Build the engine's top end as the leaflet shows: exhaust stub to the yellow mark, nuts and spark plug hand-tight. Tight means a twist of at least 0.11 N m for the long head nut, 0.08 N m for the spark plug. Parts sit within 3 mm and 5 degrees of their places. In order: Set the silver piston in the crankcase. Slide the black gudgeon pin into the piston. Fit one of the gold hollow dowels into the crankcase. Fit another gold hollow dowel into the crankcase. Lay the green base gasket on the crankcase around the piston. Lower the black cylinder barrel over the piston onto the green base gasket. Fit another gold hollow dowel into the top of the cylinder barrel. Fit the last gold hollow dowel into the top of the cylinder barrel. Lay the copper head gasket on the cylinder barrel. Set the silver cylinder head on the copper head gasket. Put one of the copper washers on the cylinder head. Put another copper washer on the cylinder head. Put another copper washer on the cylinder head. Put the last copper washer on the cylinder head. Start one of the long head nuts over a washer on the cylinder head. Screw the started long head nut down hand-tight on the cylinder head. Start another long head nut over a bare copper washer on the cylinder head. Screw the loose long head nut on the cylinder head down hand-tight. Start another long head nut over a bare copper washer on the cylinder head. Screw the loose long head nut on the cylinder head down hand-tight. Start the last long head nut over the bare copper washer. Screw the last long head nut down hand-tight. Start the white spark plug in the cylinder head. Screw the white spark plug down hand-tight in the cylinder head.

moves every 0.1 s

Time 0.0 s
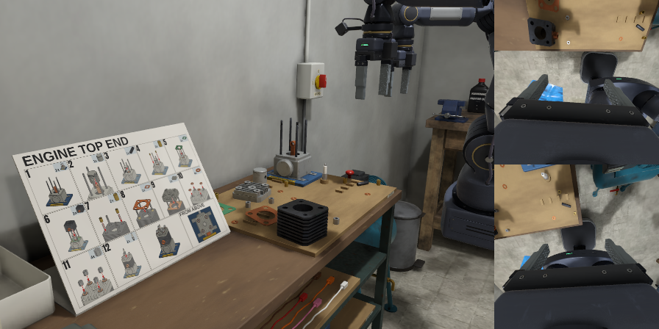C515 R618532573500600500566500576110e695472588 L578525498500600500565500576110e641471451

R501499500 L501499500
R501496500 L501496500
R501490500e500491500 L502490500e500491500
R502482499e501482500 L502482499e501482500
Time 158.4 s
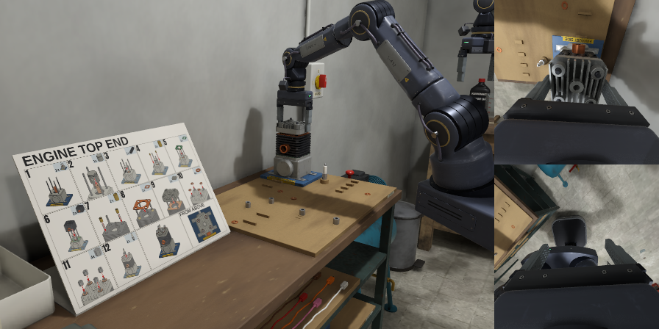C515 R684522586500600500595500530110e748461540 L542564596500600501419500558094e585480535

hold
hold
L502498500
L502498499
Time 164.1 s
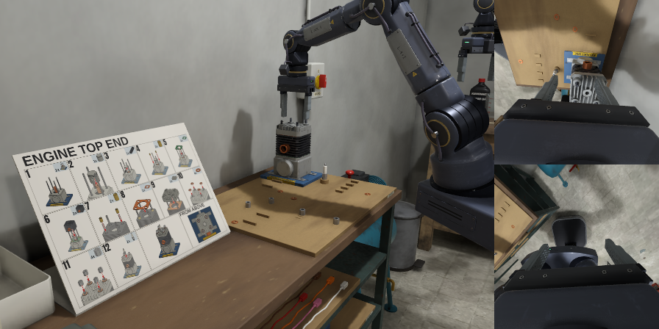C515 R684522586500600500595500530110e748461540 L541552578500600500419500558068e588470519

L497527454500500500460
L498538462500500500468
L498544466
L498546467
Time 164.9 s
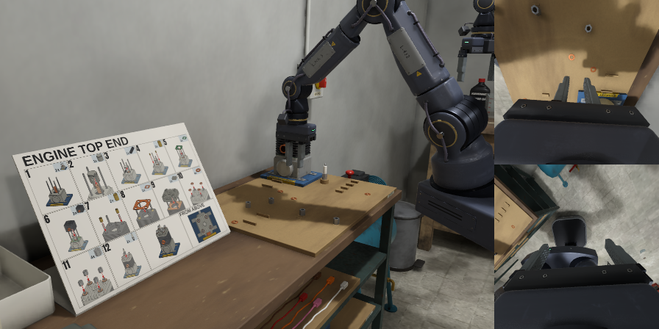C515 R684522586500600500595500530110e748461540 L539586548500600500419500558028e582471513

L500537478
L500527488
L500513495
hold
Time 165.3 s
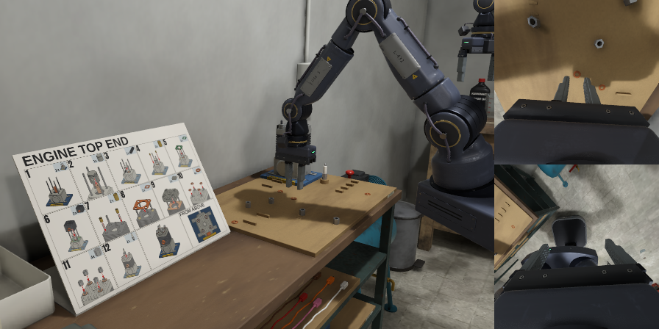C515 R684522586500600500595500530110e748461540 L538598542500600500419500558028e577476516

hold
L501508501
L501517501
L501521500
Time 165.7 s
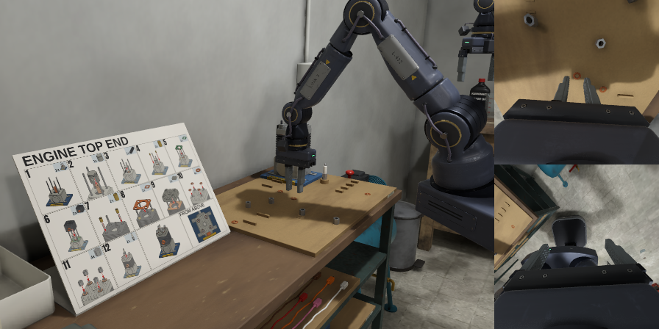C515 R684522586500600500595500530110e748461540 L538601542500600500419500558028e576478518

L501517500
L501509500500501500500
L501503499
hold
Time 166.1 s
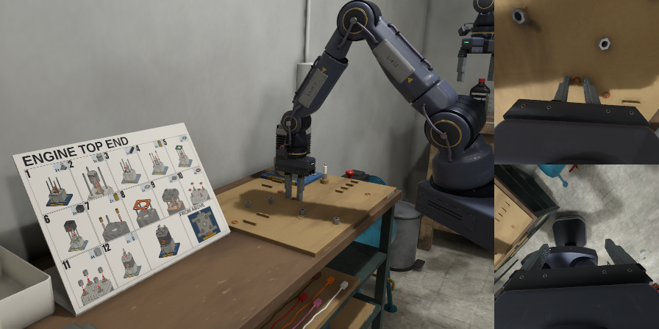C515 R684522586500600500595500530110e748461540 L538606542500600500419500559028e573481520

L501499499500500500487
hold
hold
hold
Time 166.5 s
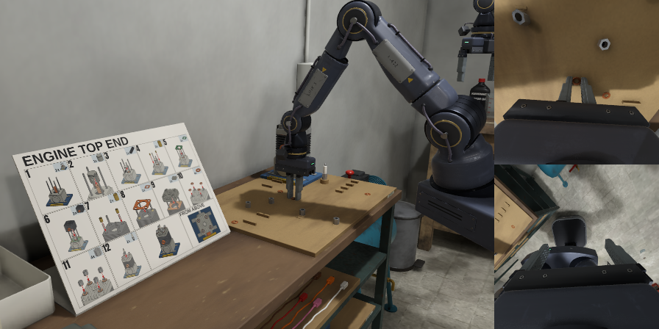C515 R684522586500600500595500530110e748461540 L538606542500600500419500559017e573481520

L501499500500500500496
hold
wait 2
L500486500e505492492
L500471503500499501500e512485488
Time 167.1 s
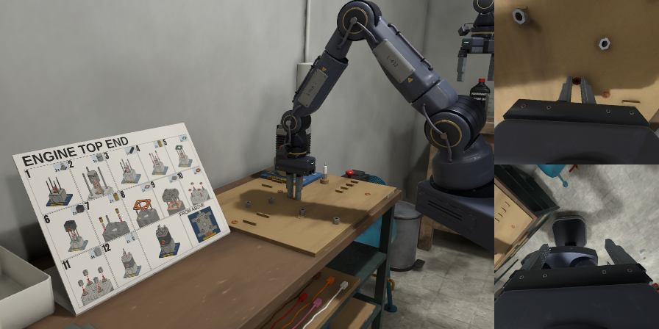C515 R684522586500600500595500530110e748461540 L538605543500600500419500559016e574480519

L499458512500495501500
L499452522500491500500
L498448528500489500500
L498449529500489500500
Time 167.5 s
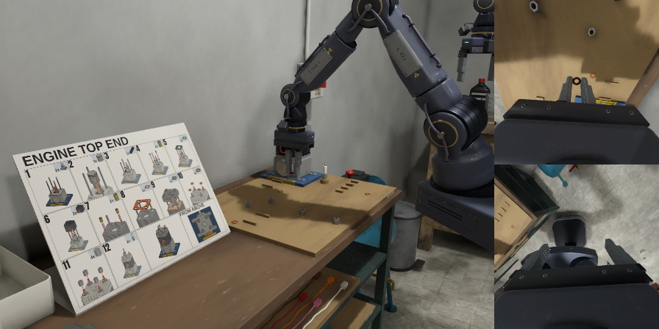C515 R684522586500600500595500530110e748461540 L537586550500600500414500550016e582473516

L497449529500489500500
L497449530500488500500
L497451531500488500500
L497453534500488500500
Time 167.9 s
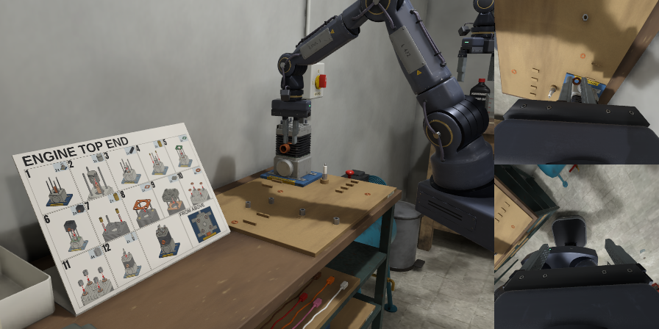C515 R684522586500600500595500530110e748461540 L536565563500600500406500535016e587469516

L497459539500488500500
L496468545500488500500
L495481551500488500500
L494491553500489500500
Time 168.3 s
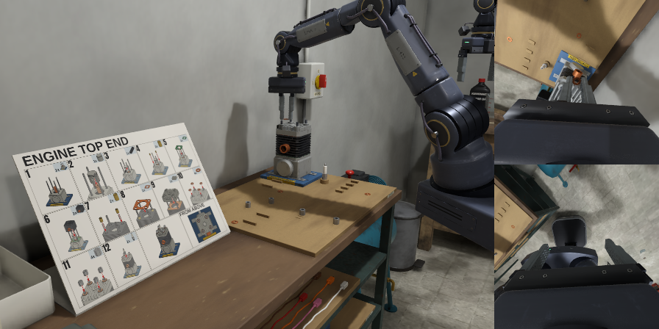C515 R684522586500600500595500530110e748461540 L534552581500600500402500519016e587474527

L496501542501492500500
L497505527501495501500
L499504513
hold
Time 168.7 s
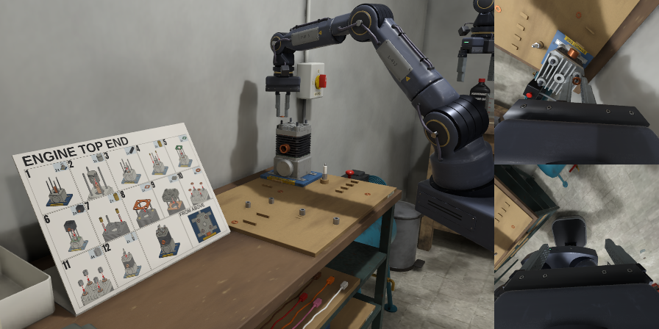C515 R684522586500600500595500530110e748461540 L532553595500600500401500510016e585481538

hold
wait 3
L500499498
hold
hold
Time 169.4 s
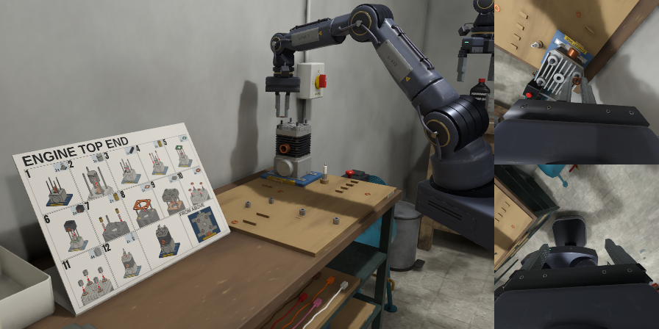C515 R684522586500600500595500530110e748461540 L532553594500600500401500510016e585481537

L500499499
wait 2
L501501499
L501503499
L501504499
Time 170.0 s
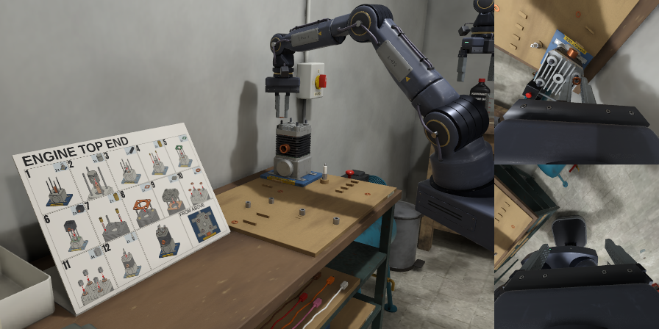C515 R684522586500600500595500530110e748461540 L532554594500600500401500510016e585482538

L500504499
L500504499
L501504499
L502504499
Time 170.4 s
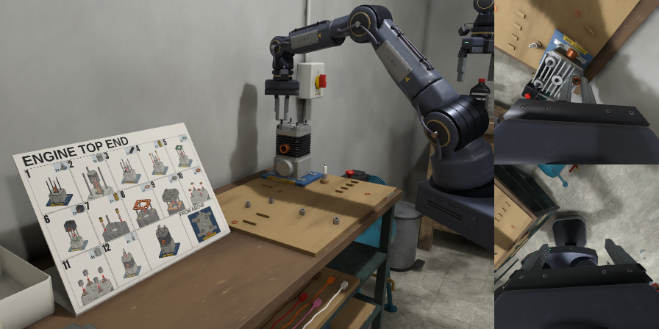C515 R684522586500600500595500530110e748461540 L531556594500600500401500510016e584482538

L501504499
L501504499
L501504499
L501504499
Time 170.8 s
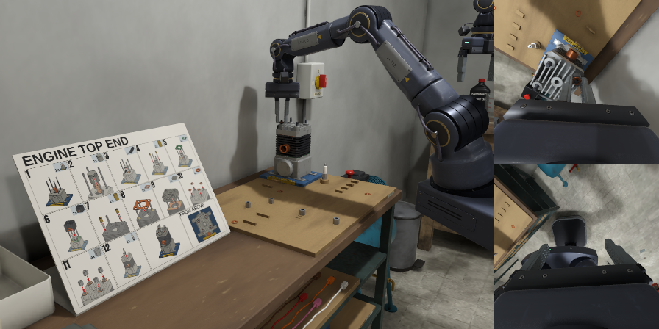C515 R684522586500600500595500530110e748461540 L532558594500600500401500510016e584482538

L501504499
hold
hold
L501499499500499500510
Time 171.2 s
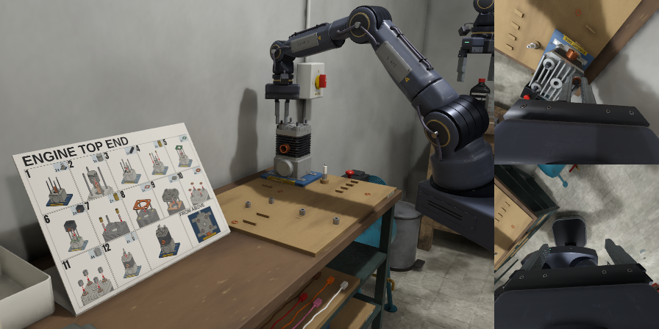C515 R684522586500600500595500530110e748460540 L531559595499600500401499510016e584482538

hold
L500499499500500500500
hold
L501498500
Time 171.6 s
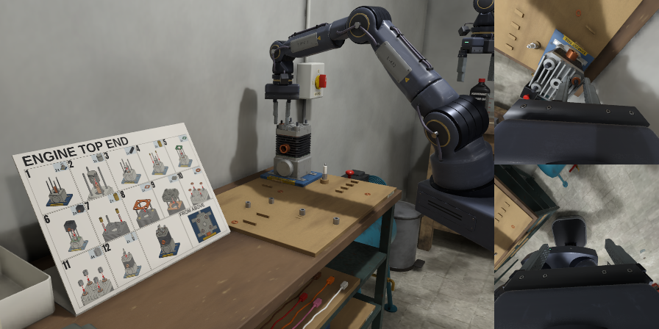C515 R684522586500600500595500530110e748461540 L531559594500600500400500510026e584483538

hold
hold
hold
L500493492500503500500
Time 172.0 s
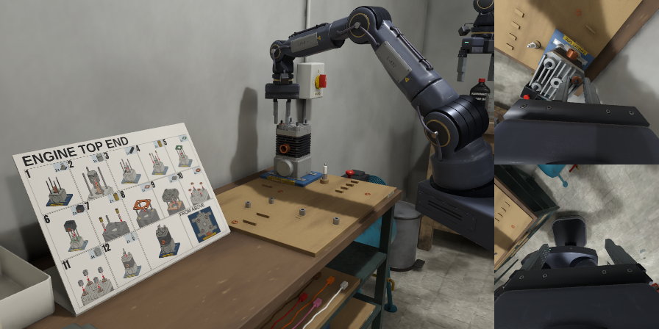C515 R684522586500600500595500530110e748461540 L532559594500600500401500510026e584483538

L499487482500507500500
L498488466500514500500
L498495453500520500500e498479463
L497503448500524500500
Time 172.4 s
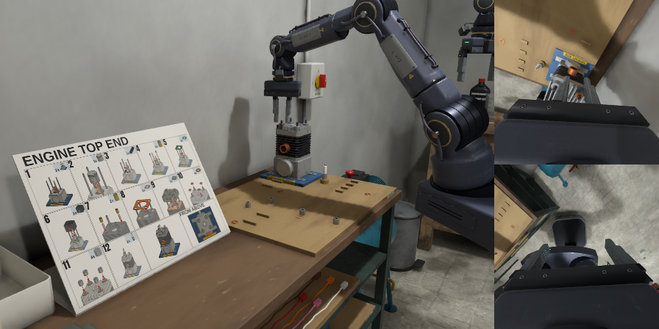C515 R684522586500600500595500530110e748460540 L531555580500600500405500532026e584476529

L497510452500524500500
L498519461500524499500
L499528469500524499500
L499536478500524500500
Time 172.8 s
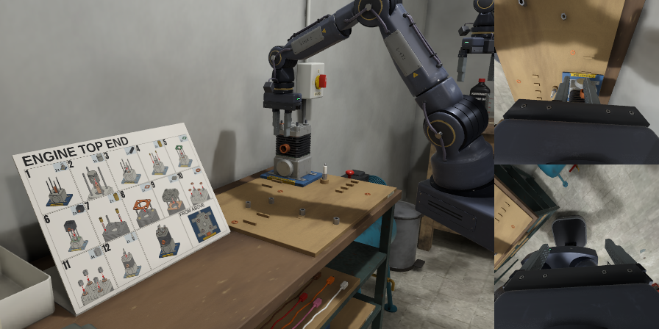C515 R684522586500600500595500530110e748460540 L530565565500600500422500562026e583472518

L499543484500524500500
L500547488500524500500
L500548490500524500500
L501544492500522500500
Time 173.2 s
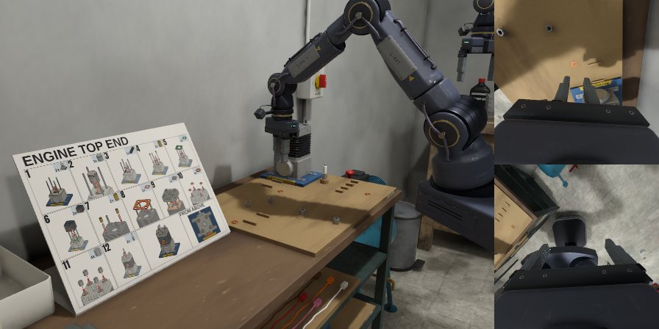C515 R684522586500600500595500530110e748460540 L529584560500600500447500585026e577477519

L501540493500519500500
L501532495500511501500
L501526496
L500513498
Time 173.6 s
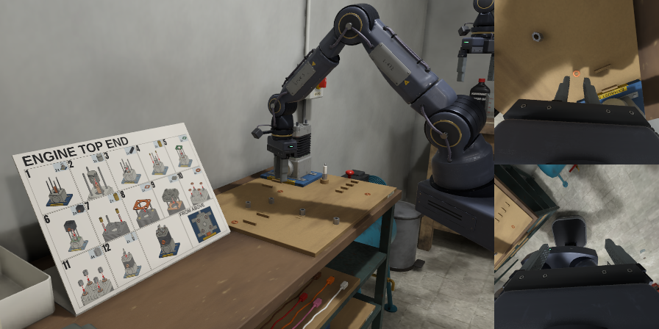C515 R684522586500600500595500530110e748460540 L529597558500600500459500591026e572483522

L500504499
hold
hold
L502508499
L502517499
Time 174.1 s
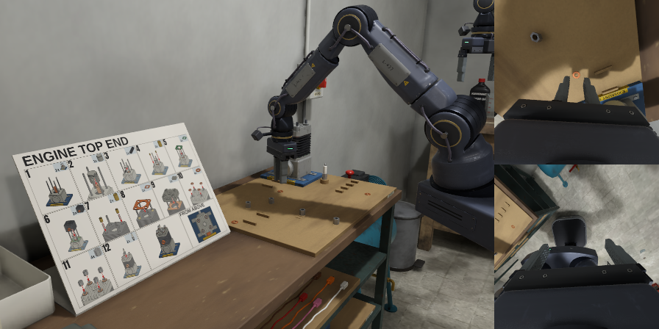C515 R684522586500600500595500530110e748460540 L529599558500600500459500591026e571484523

L501520499
L501517500
L501510500
L501503499
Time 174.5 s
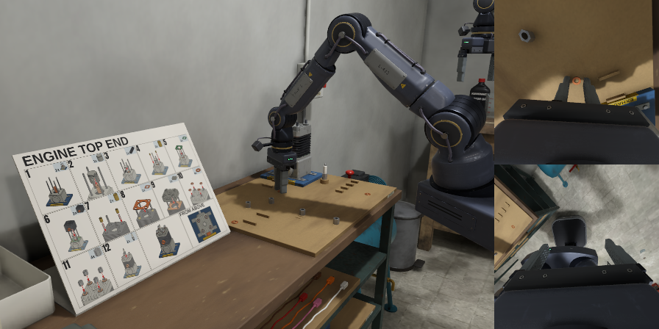C515 R684522586500600500595500530110e748460540 L529606558500600500459500591026e569488526

hold
L500499499500500500488
hold
hold
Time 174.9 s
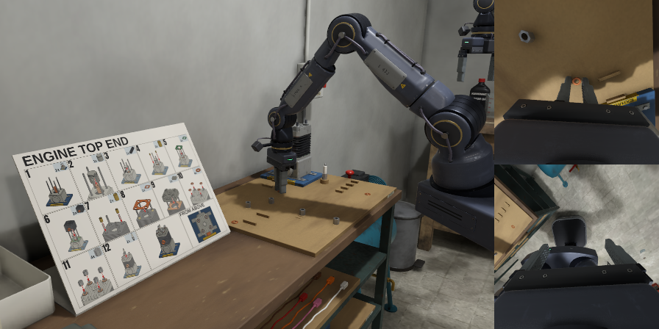C515 R684522586500600500595500530110e748460540 L529606558500600500459500591016e569488526

hold
L501499500500500500497
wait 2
L501499499
L501497499
L501486499
L502473501
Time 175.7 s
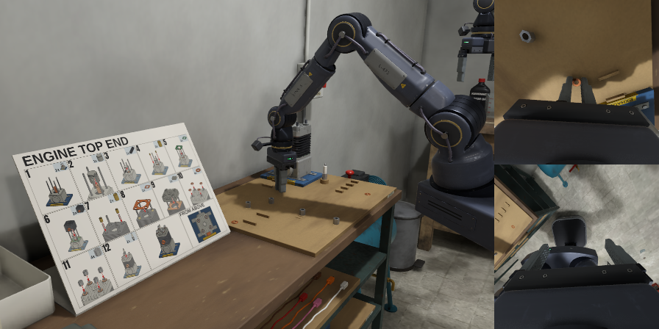C515 R684522586500600500595500530110e748460540 L529604558500600500459500591016e570487525

L505460505
L507451509
L508446512
L509445513
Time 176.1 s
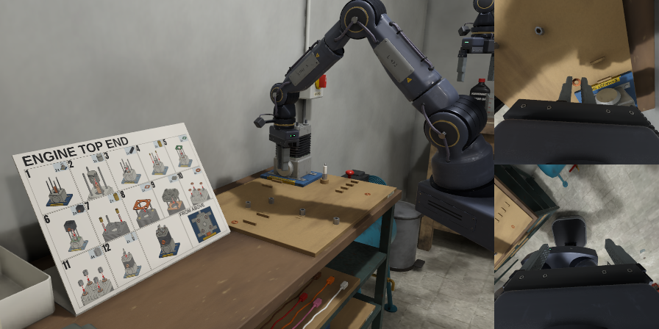C515 R684522586500600500595500530110e748460540 L531586562500600500459500591016e577478521

L510446514e515483486
L510447513
L509448514
L511449517
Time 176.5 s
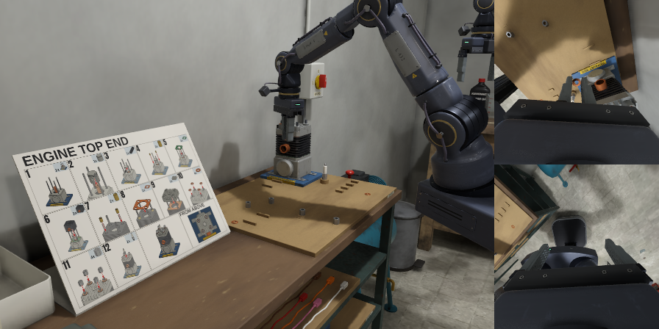C515 R684522586500600500595500530110e748460540 L535564568500600500459500591016e583472516

L515453524
L520461530
L524474538
L527486543
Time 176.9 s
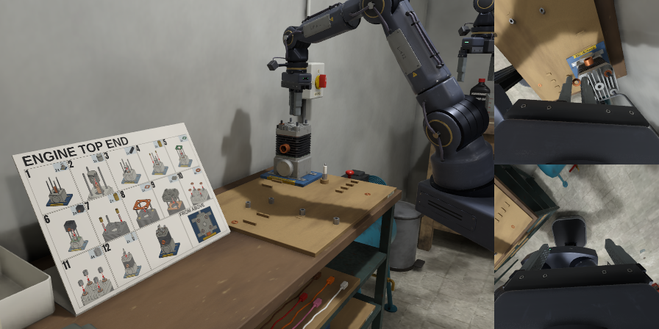C515 R684522586500600500595500530110e748460540 L542548580500600500459500591016e587470518

L528497545
L527504543
L519513529
L510517514
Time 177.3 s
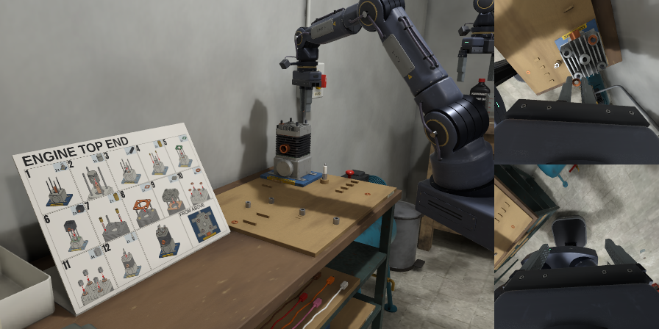C515 R684522587500600500595500530110e748460540 L552549597500600499459501591016e588474530

L503512502
hold
L500500499
hold
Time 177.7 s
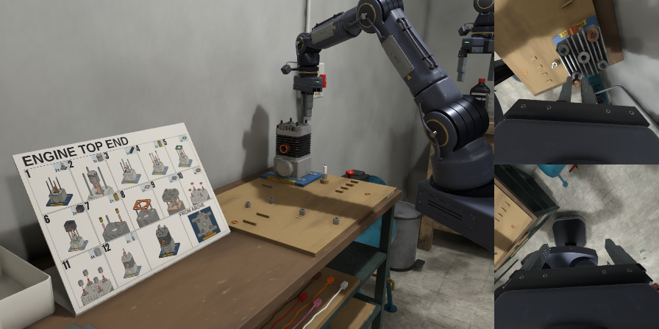C515 R684522586500600500595500530110e748460540 L552553598500600500459500591016e588475531

L500500499
L500501498
L499503497
L499504498
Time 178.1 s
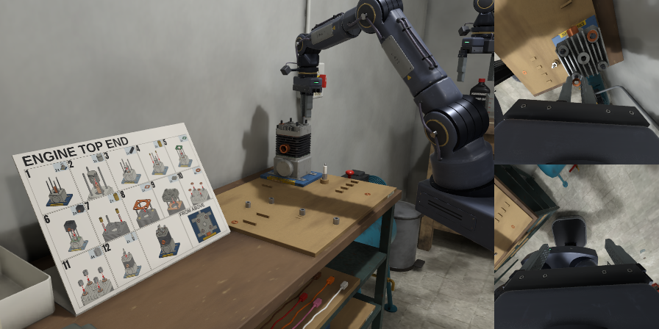C515 R684522586500600500595500530110e748460540 L552554598500600500459500591016e588475531

L500504499
L501504499
L501505499
L500505499
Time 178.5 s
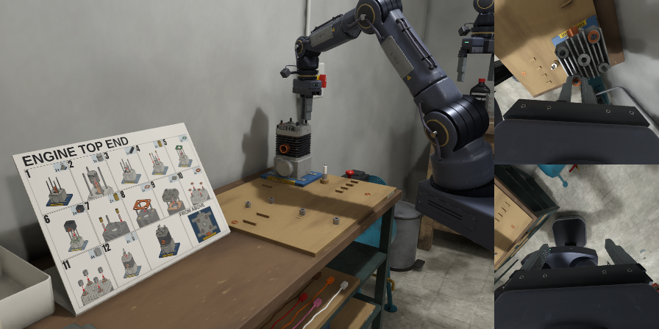C515 R684522586500600500595500530110e748460540 L552556598500600500459500591016e587475531

L500504499
L501504499
L501504499
L501504499
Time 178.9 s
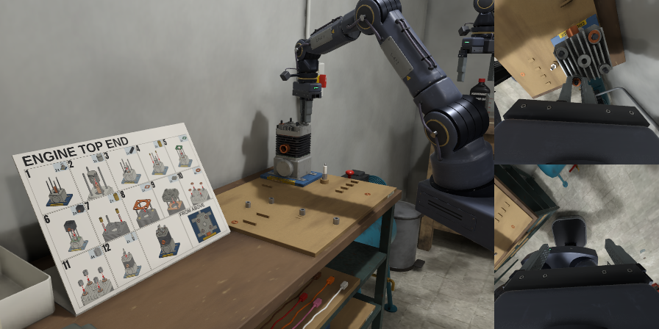C515 R684522586500600500595500530110e748460540 L552558598500600500459500591016e587476531

L500504499
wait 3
L501500499500500500510
hold
hold
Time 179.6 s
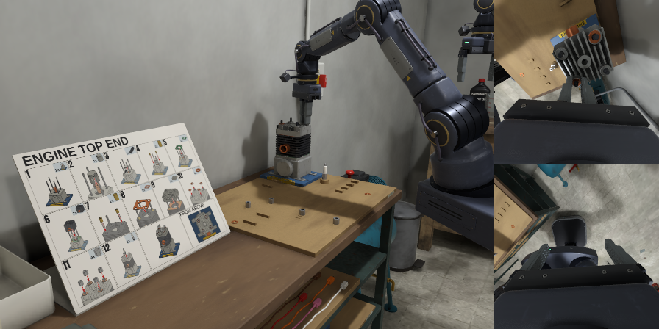C515 R684522586500600500595500530110e748460540 L552559598500600500459500591016e587476532

hold
hold
hold
hold
hold
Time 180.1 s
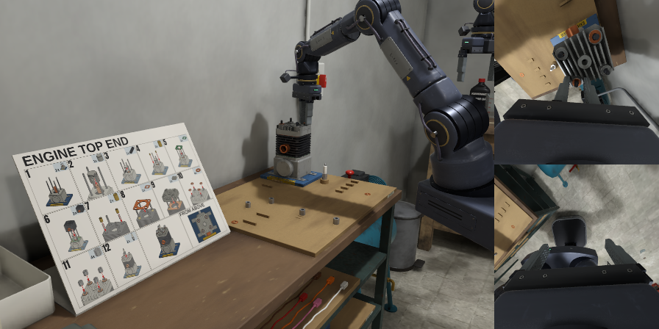C515 R684522586500600500595500530110e748460540 L552559598500600500459500591026e587476532

L502487498
L505477495500501500500
L514477485501509501500
L525486473500518500500
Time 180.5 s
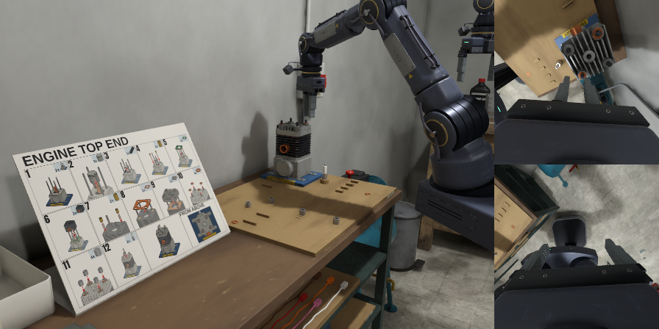C515 R684522586500600500595500530110e748460540 L556552594500600501466499594026e589473527

L533493465500524500500
L537497462500527500500
L537502463500527500500
L535507464499527500500
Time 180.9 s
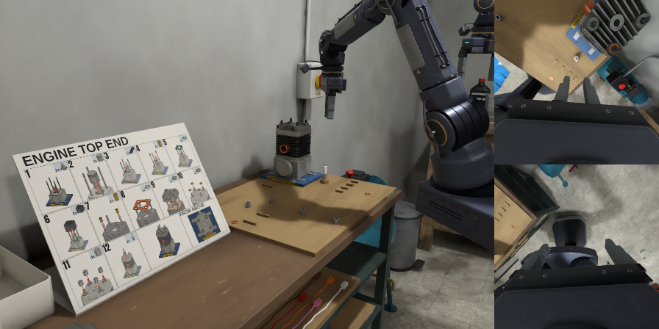C515 R684522586500600500595500530110e748460540 L570552579499600501503499600026e593465511

L531514467499526500500
L529520470500526500500
L526527474500526499500
L523533476499527499500
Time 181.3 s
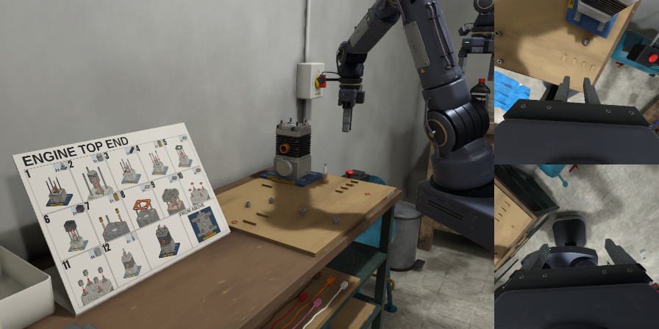C515 R684522586500600500595500530110e748460540 L582561568500600500540500592026e596462502

L520540478499527500500
L519544480500526500500
L519546481500526500500
L518545481500526500500
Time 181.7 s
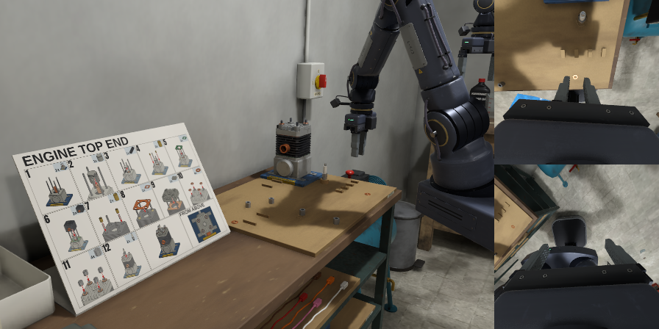C515 R684522586500600500595500530110e748460540 L589580560499600500571500570026e594463506

L517545481500526500500
L516542482500524500500
L515534485500520499500
L510523490500514500500
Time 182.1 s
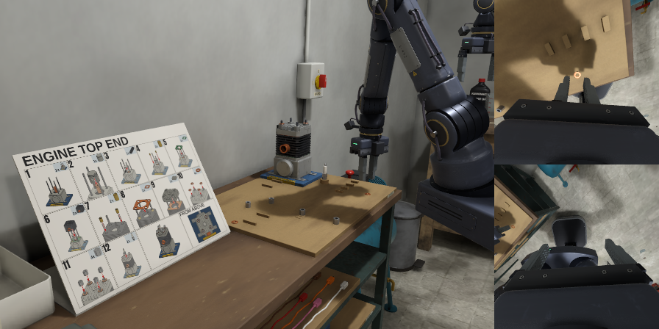C515 R684522586500600500595500530110e748460540 L596596554500600500590500544026e590467517

L505512494500508500500
hold
hold
L500508500
